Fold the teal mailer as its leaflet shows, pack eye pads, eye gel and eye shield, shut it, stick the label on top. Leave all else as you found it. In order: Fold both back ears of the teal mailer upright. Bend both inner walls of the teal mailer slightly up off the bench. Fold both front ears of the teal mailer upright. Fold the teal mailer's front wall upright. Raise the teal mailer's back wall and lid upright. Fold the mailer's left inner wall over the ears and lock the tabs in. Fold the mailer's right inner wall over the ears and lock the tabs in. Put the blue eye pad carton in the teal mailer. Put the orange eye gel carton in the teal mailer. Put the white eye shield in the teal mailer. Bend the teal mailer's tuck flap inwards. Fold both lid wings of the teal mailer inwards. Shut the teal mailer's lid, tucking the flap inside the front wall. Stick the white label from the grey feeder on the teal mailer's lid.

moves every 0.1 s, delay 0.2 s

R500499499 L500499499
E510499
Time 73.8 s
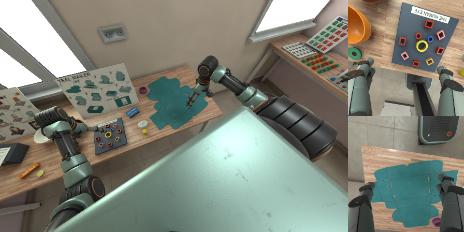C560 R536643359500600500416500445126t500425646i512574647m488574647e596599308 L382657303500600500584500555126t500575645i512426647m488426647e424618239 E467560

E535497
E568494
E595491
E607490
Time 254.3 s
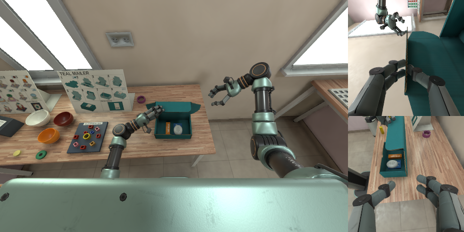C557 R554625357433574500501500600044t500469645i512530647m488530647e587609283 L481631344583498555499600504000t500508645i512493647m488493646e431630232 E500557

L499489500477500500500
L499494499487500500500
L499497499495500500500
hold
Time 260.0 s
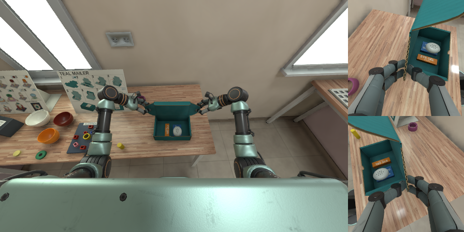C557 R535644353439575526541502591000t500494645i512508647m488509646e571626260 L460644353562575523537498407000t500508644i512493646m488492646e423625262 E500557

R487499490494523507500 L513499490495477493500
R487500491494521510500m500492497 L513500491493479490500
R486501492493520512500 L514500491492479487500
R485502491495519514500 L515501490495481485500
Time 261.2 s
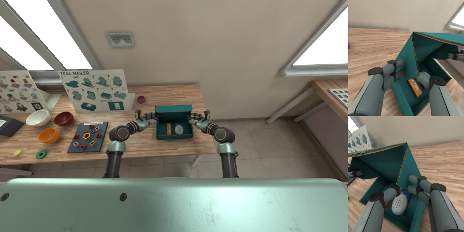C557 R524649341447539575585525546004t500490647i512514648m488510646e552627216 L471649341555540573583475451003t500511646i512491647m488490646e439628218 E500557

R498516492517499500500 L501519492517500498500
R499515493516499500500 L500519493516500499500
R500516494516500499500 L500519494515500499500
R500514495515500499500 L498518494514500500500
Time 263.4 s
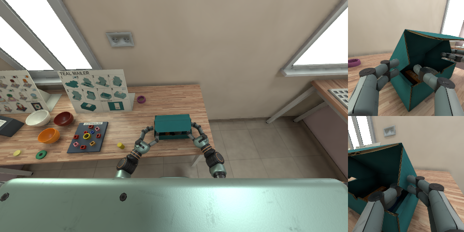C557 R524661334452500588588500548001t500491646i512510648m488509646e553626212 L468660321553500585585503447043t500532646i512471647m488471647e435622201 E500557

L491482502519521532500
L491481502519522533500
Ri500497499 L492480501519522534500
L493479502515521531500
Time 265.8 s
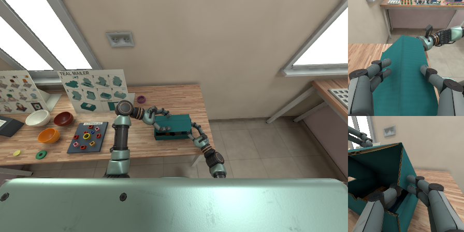C557 R524661334452500588588500548002t500491646i512510648m488509646e553626211 L491640330583556504503504400060t500539646i512462647m488462647e442629250 E500557

R501499493t500496500i500504500m500504500 L499500499501499500500
R502498486t500493500i500506500m500506500
R504498477t500489499i500509499m500510500
R506497466t500492499i500507499m500506500
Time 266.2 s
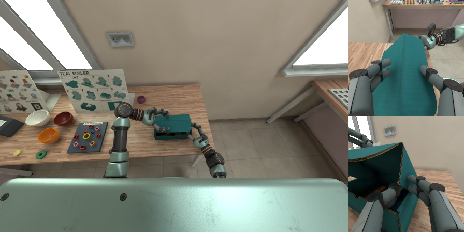C557 R525661332452500587587500548008t500488647i512513648m488513646e553625209 L490641330583556508506505400060t500539646i512462647m488462647e442630249 E500557

R513496465i500504499m500504500 L500499499500500500500
R528495478
R537494495497498500500
R532493511491493501500 Lt500500499
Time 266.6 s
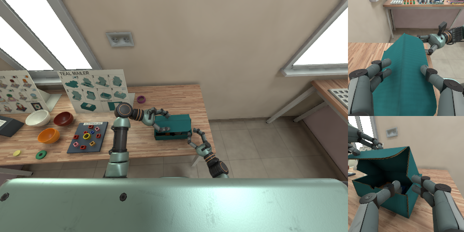C557 R529660319452500587587500548024t500479646i512520647m488520646e560621199 L490641330583556508506505400060t500539646i512462647m488462647e442630249 E500557

R521493521486490502500
R508494525484489501500
R500494525483488501500 L499500499
R497495524482488501500
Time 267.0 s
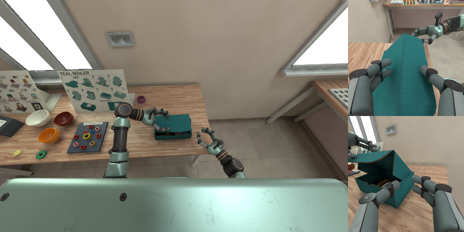C557 R540658324442511581582509557024t500479646i512520647m488520646e578621205 L490641330583556508506505400060t500540645i512462647m488462647e441630249 E500557

R497496525481488502500 Lt500499501
R496496530477485502500
R495496536474482502500
R495495538473481501500
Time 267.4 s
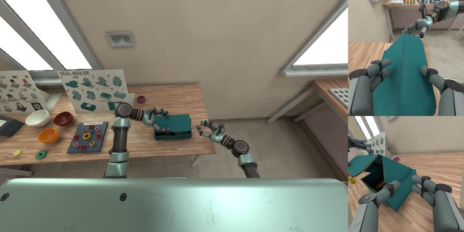C557 R539656335428529563570527567024t500478646i512520647m488520646e585625224 L490641330583556508506505400060t500539645i512462647m488462647e442630249 E500557

R495495536474482501500
R494495534475483501500
R492496528479487501500
R489497525482490500500
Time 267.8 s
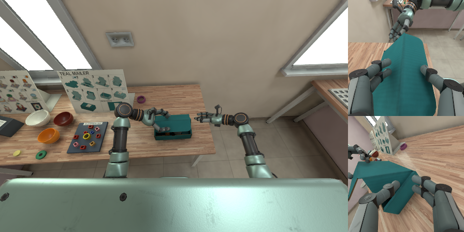C557 R537656350415545527550554567024t500478646i512520647m488520646e581624259 L490641330583556508506505400060t500539646i512462647m488462647e442630248 E500557

R488499522484491500500
R481501522484494499500
R468508522484500497500
R457513520485504495500
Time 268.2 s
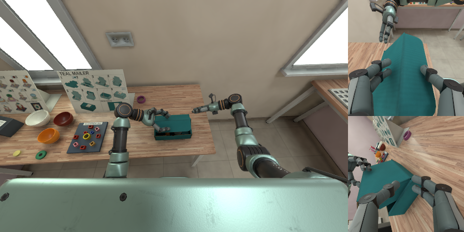C557 R532655360412547502540572557024t500478646i512520647m488520646e573614284 L490641329583556508506505400060t500539646i512462647m488462647e442630248 E500557

R453514516488505495500
R452513510491504496500 Lt500500499
R449511501
R448510493
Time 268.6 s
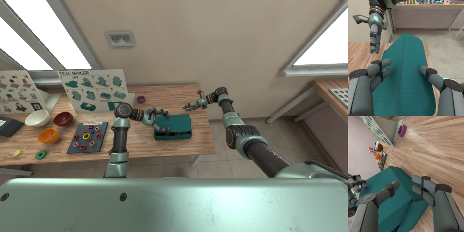C557 R515661368414551495546580540024t500478646i512520647m488520646e560603297 L490641329583556508506505400060t500539646i512462647m488462647e442630248 E500557

R449510490
R458507489
R476503486
R493501487 Lt500500501
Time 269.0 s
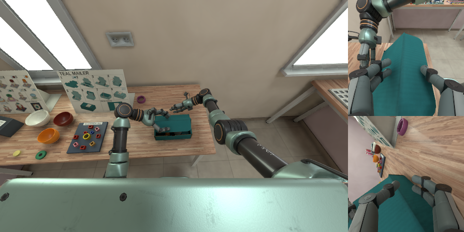C557 R493666366415552494547580537024t500478646i512520647m488520646e549603296 L490641329583556508506505400060t500539645i512462647m488462647e442630248 E500557

R500499491
R501498497
hold
hold
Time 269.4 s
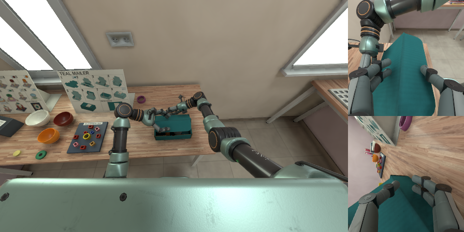C557 R489666362415553495547580537024t500478646i512520647m488520646e548609291 L490641329583556508506505400060t500539646i512462647m488462647e442630248 E500557

hold
hold
L501499499
hold
L501500500
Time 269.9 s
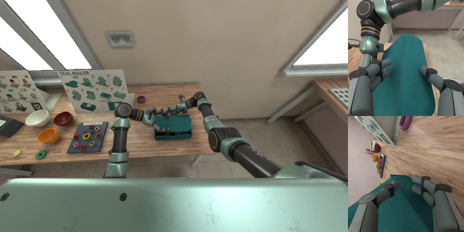C557 R489666362415553495547580537024t500478646i512520647m488520646e548608291 L490641329583556508506505400060t500539646i512462647m488462647e442630248 E500557

hold
hold
R501499497 L501505501504500500500
R501499495 L501511503508500500500t500500499
R501499494 L501517503510500501500
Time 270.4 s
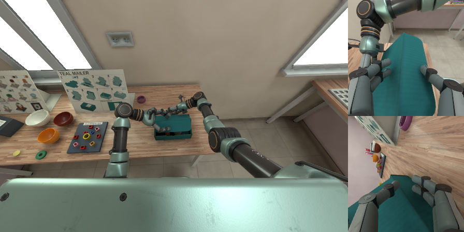C557 R489666362415553495547580537024t500478646i512520647m488520646e548609291 L490642330583556508506506400060t500539646i512462647m488462647e442630248 E500557

R500498495 L500519503511500501500
R500499496 L500520504512499501500
L500520504512499501500
L500520501509500501500
